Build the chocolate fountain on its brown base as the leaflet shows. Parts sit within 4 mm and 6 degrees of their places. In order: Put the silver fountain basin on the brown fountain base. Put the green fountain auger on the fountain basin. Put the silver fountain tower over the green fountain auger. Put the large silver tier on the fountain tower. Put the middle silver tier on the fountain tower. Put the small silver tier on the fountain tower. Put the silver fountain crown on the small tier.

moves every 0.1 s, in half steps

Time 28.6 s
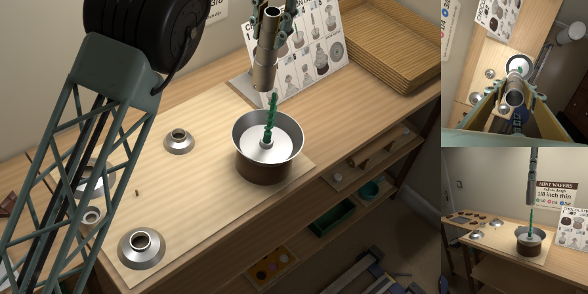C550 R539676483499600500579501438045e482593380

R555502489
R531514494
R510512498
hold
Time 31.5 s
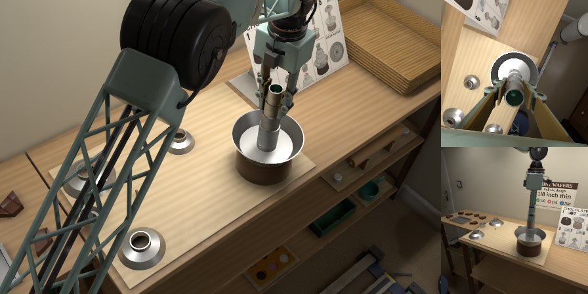C550 R545733482499600499579500438045e491607387

hold
R500502500
hold
hold
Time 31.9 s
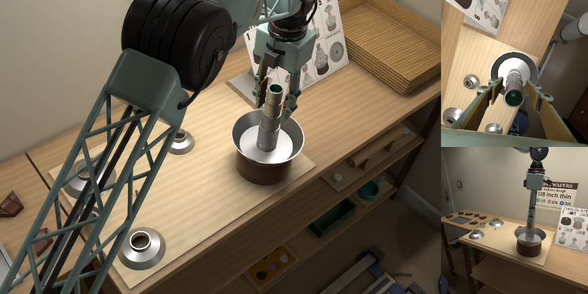C550 R545733482499600498579500438067e491608387

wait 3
R500482500
R500460500
R500428500
R500408500500500500519
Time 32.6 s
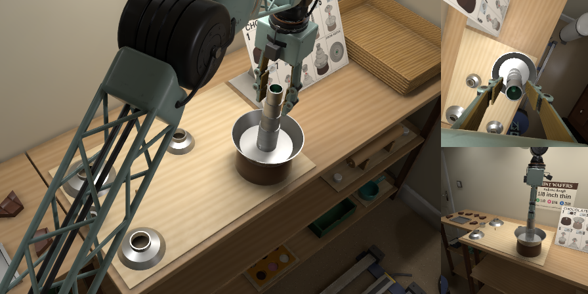C550 R545725482499600499579500438067e490605386

R496396502
R485400501
R451438495
R415478489
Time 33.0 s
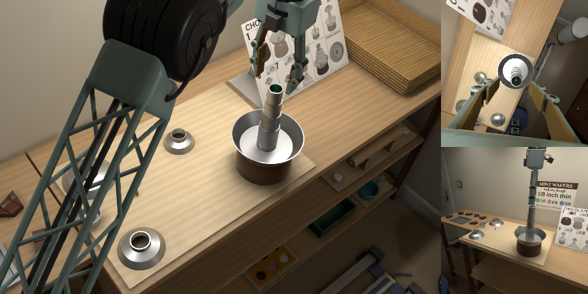C550 R542706482499600499579500438086e486597382

R396512485
R396528487
R400538485
R401544487
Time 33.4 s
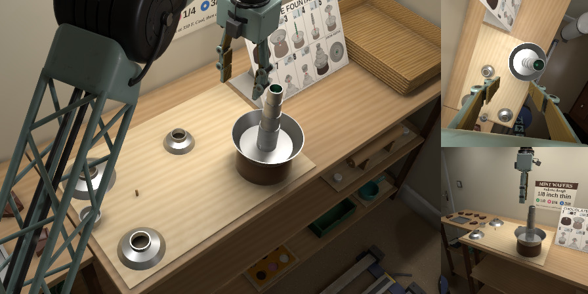C550 R520711479500600499579499438086e473588378

R401546487
R403548486
R405548486501500502500
R405550487
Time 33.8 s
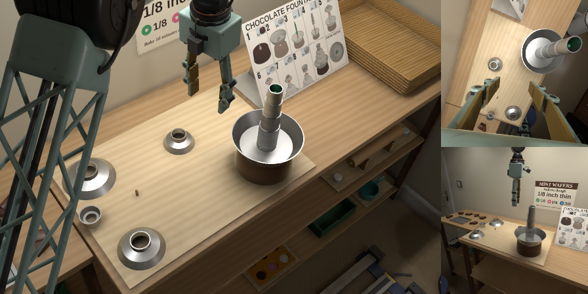C550 R500721476500600499579499438086e463583378

R405552487
R408552488
R407552487
R407552487
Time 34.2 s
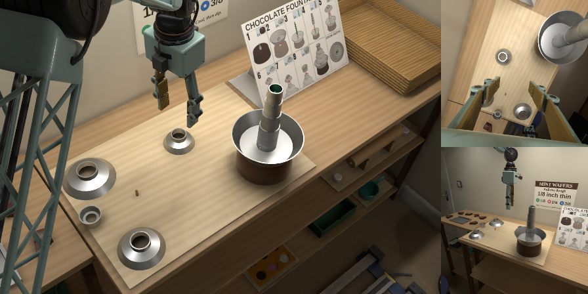C550 R480733473500600499579499438086e454582380

R407554487
R407554487
R407554487501500502500
R408556488
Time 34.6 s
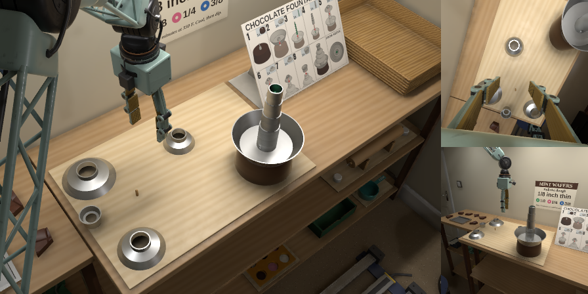C550 R460744471501600500579499438086e444583383

R408556488
R408556488
R409556486
R410556488
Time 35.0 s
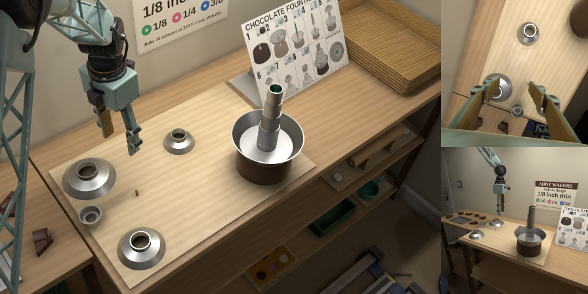C550 R441756468501600499579499438086e434586387

R410558487
R412560487
R421556487
R434548492
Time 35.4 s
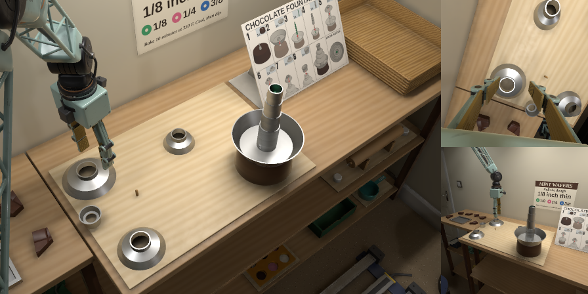C550 R423768466501600500579499438086e423591393

R455538493
R474528497
R490512498
R498504501501500502500
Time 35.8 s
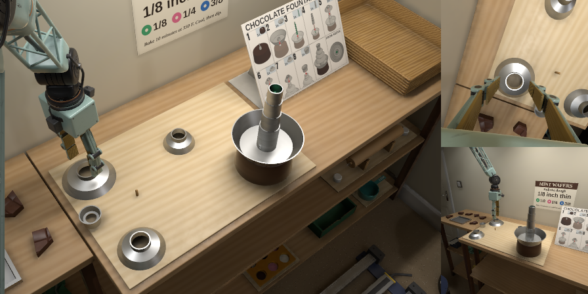C550 R416775465500600500579499438086e419595395

hold
hold
R502510499
R502522499
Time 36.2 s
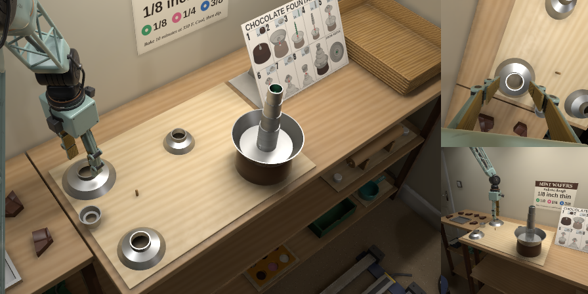C550 R416775465500600500579500438086e419595396

R503532501
R503534501
R501526502
R500518500
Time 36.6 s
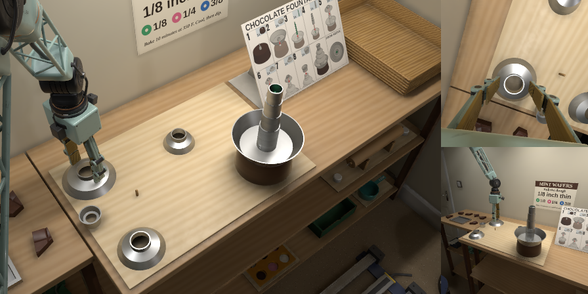C550 R417782465500600500579500438086e419599399

R500508500
hold
R500500500
R500500500500500500462
hold
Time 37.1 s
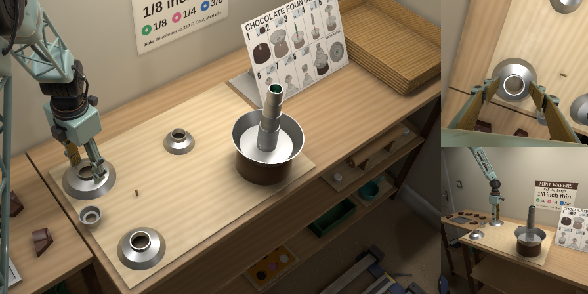C550 R417783465500600500579500438086e419600400

hold
hold
hold
hold
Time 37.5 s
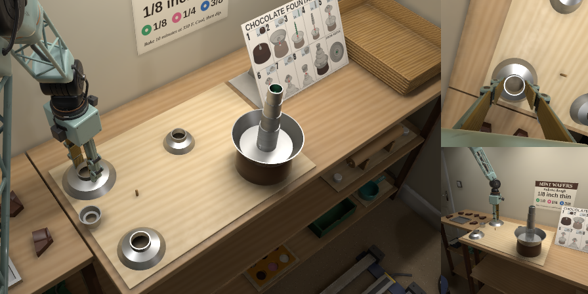C550 R417783465500600500579500438058e419600400

hold
hold
R500482500
R507462501
R532438502
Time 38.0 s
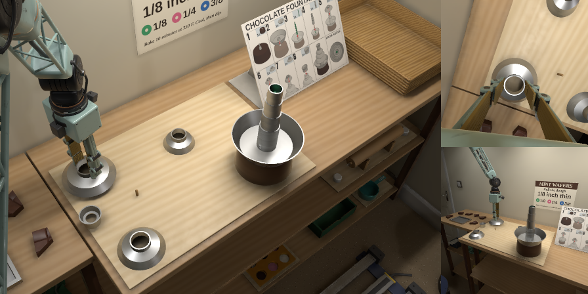C550 R418778465500600500579500438058e420597398

R559428507
R575422509
R582424510
R582428510
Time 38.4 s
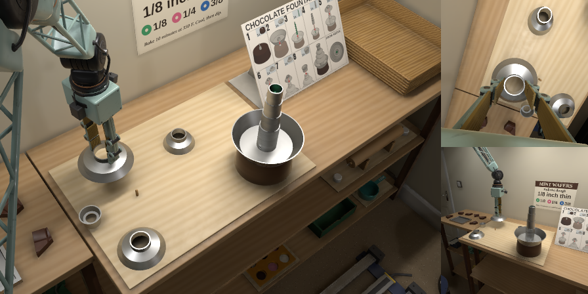C550 R434762467499600500579501438058e429589390

R583428511
R585428511
R587430510
R585430511
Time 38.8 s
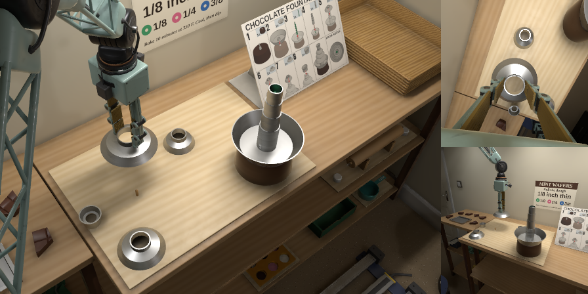C550 R451747469499600500579501438058e439583383

R585430511
R587430510
R587430510
R585432511
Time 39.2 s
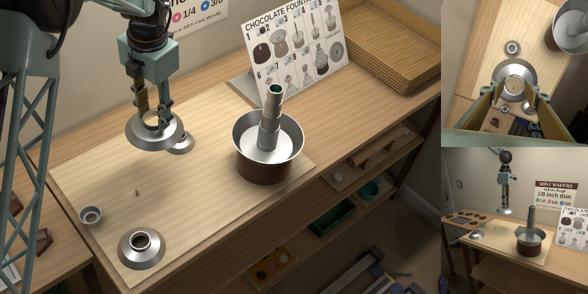C550 R469732471499600500579501438058e447579378

R587432510
R587432510
R587432512
R587434512
